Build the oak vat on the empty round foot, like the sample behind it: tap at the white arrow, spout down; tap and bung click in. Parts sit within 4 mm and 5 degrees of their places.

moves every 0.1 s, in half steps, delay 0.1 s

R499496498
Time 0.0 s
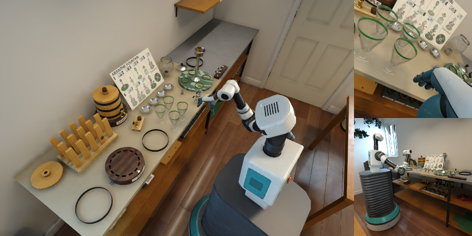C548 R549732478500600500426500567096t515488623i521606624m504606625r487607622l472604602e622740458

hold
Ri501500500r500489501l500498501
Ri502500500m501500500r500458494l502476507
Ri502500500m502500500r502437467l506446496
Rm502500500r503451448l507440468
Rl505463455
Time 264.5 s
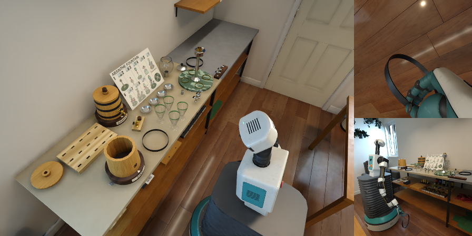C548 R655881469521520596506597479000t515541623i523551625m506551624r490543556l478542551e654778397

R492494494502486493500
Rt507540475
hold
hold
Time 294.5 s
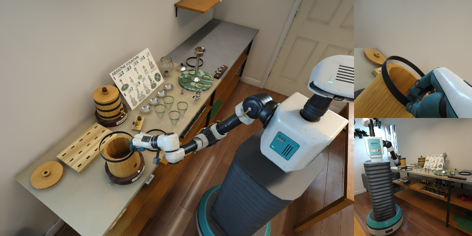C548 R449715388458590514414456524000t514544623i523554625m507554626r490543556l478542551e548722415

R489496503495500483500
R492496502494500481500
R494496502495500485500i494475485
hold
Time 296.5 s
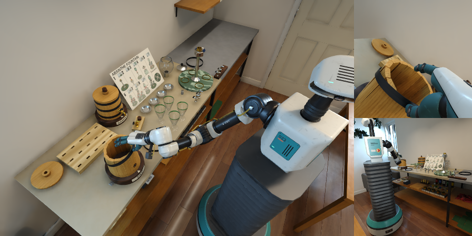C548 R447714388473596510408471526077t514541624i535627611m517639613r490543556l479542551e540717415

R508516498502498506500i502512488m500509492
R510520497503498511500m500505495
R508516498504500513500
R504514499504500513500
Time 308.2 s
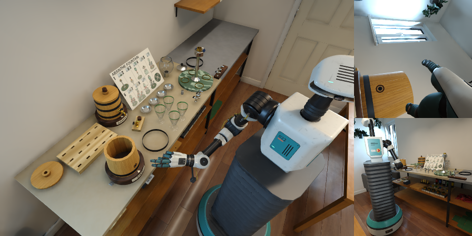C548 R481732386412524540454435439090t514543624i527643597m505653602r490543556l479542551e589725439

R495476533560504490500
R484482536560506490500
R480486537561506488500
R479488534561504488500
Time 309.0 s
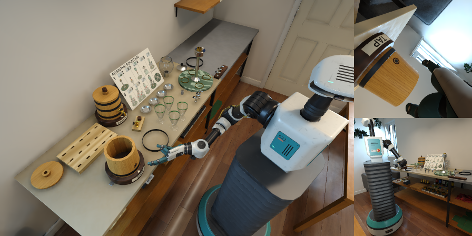C548 R477724399414497551449511415090t514543624i527643597m505653602r490543556l479542551e583717452

R486492510559488486500
R487494506559484486500
R487496500559482486500
R488498495557478489500
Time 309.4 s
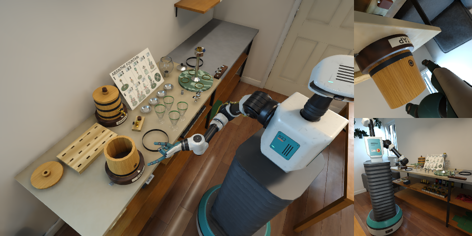C548 R474723401409487540459549423090t514543624i527643597m505653602r490543556l479542551e579712457

R489498491555476490500
R490500488555474490500
R490500486555474490500
R484498488555474490500
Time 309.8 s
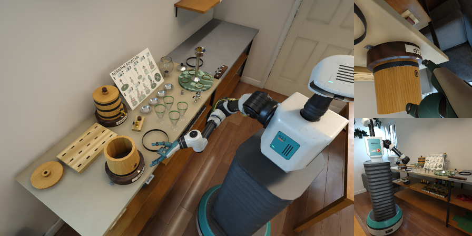C548 R471723399403482515477581447090t514543624i527643597m505653602r490543556l479542551e573707461

R477494492556478491500
R468488497556482491500
R463484501555488490500
R467484502545490491500
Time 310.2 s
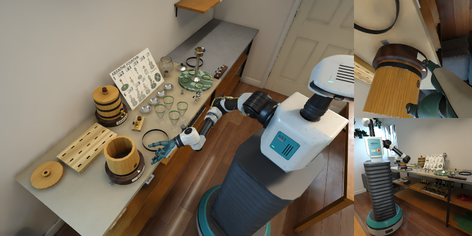C548 R466722398401487494488597480090t514543624i527643597m505653602r490543556l479542551e565705461

R475488499537492491500
R483490499529492493500
R487492498521492494500
R493494498513496496500
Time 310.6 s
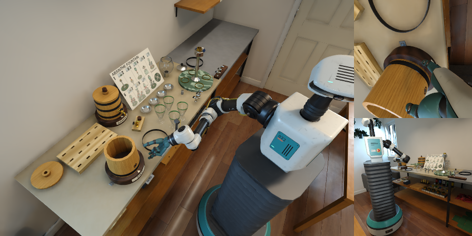C548 R461721398401495486494600504090t514543624i527643597m505653602r490543556l479542551e560705458

R497496497
hold
hold
hold
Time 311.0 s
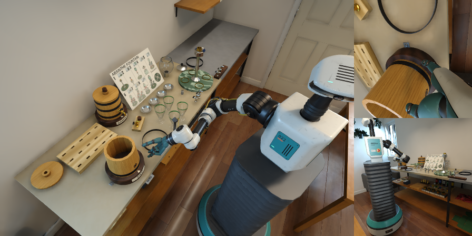C548 R460720398401497485496600508090t514543624i527643597m505653602r490543556l479542551e560706457

hold
R501498496
R499500496
R499500496
hold
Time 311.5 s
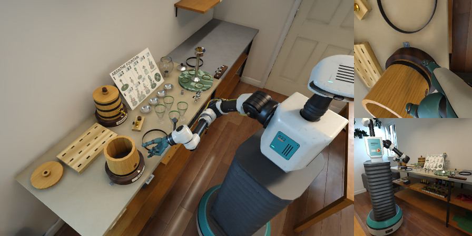C548 R460721398401497485496600508090t514543624i527643597m505653602r490543556l479542551e560707457

hold
hold
Rt499481500
Rt498472501
Rt494455500
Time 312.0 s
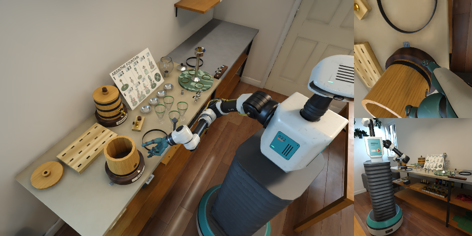C548 R460721398401497485496600508096t513528625i527643597m505653602r490543556l479542551e560707457

Rt494461498
Rt495467493
Rt497478492
hold
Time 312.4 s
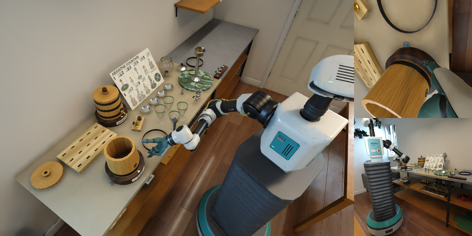C548 R460721398401497485496600508096t507483620i527643597m505653602r490543556l479542551e560707457

hold
hold
R488506493
R472516492500498500500
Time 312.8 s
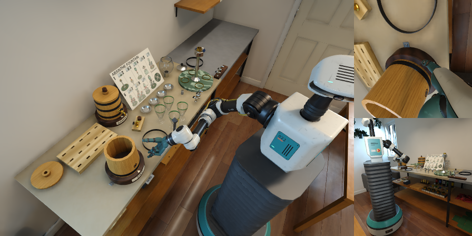C548 R459721398401497485496600508096t506477617i527643597m505653602r490543556l479542551e560707457

R463522488
R464522490
R468514491
R475506493
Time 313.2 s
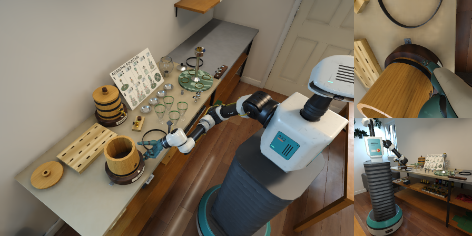C548 R451726396401497484496600508096t506477617i527643597m505653602r490543556l479542551e559714447

R484498494
R489494497m499500499
R493492498m498500499
R496490499m498499501
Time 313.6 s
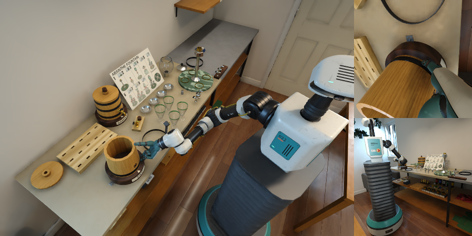C548 R449726396401498484496600508096t506477617i527643597m504655600r490543556l479542551e558715445

Rm499497504
Rm500495507
R501494496m501492510
Rm503490512
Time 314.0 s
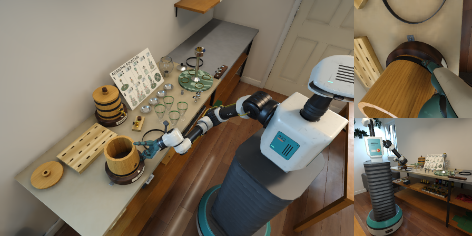C548 R449725396401498484497600508096t506477617i527643597m503656600r490543556l479542551e557714446

Rm503488512
R493494496m503490510
R488492495m503496504
R488490495m502496503
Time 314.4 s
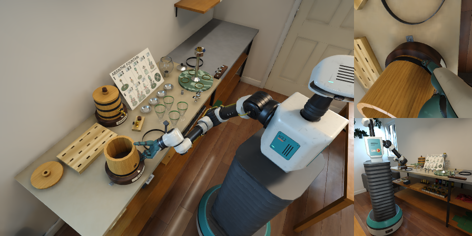C548 R449725396401499484498600508096t506477617i527643597m505654602r490543556l479542551e557714446

R489490497499500504500m501496504
R491488498m500493506
R493486498m499490511
Rm499486515
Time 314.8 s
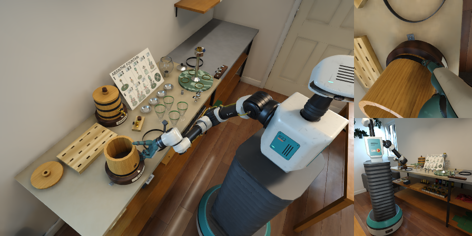C548 R447724396401499484498600507096t506477617i527643597m505656597r490543556l479542551e556714446

R496490495m499487514
Rm499487514
Rm499488514
R496492495m500488513
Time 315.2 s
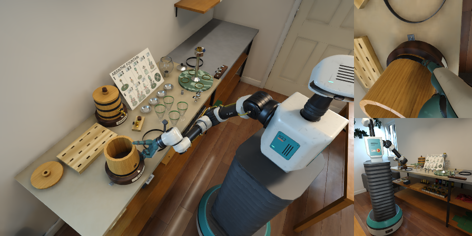C548 R448724396401500484499600508096t506477617i527643597m504655599r490543556l479542551e555714446

R503494497m500485515
R512498498m500487513
R514504498m500489510
R510508499m501493505
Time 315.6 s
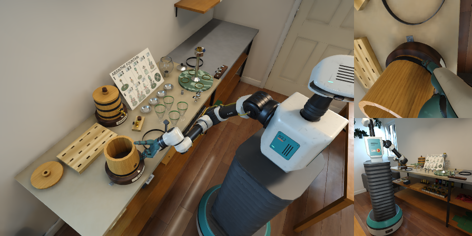C548 R450724396401499484498600508096t506477617i527643597m504649607r490543556l479542551e556713447

R501510498m501499499
R494508495m500507492
R488506495m499512487
R486502496
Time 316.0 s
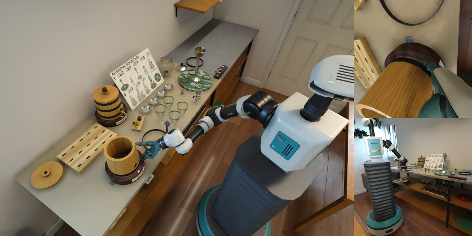C548 R450726396401498484496600508096t506477617i527643597m505651603r490543556l479542551e558714446

R489500497m498504496
R489502497m498500501
Rm497497505
R491504498m497495507
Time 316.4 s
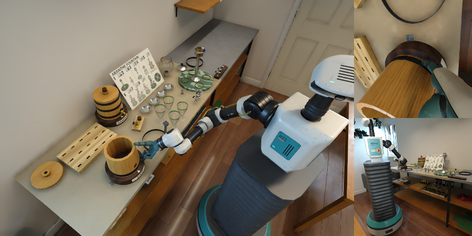C548 R448726395401498484497600508096t506477617i527643597m505655600r490543556l479542551e557715445

Rm497494507
Rm498493507
Rm498497503
R490496495m499498501
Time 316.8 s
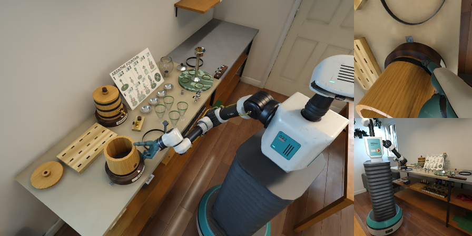C548 R448726396401500484499600508096t506477617i527643597m503653602r490543556l479542551e556715445

R491492497m500499500
R493490496m501498501
R494488495m501495505
Rm502492509
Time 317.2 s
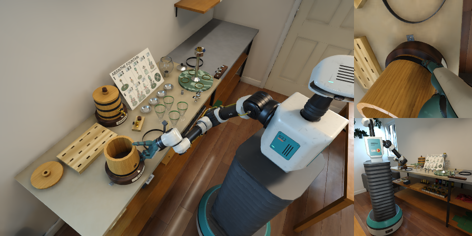C548 R447725395401500484499600508096t506477617i527643597m504656597r490543556l479542551e556714445

Rm502490512
Rm502492511
Rm502493510
Rm501490512
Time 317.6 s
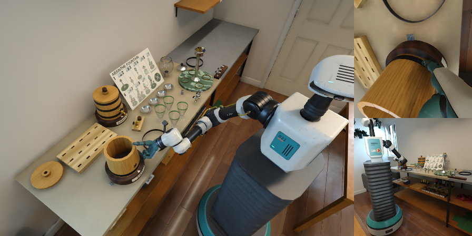C548 R448725395401499484498600507096t506477617i527643597m505657598r490543556l479542551e556714445

R493492498m501484517
R491490497m500489513
R486486496m500496505
R484484494m500502498
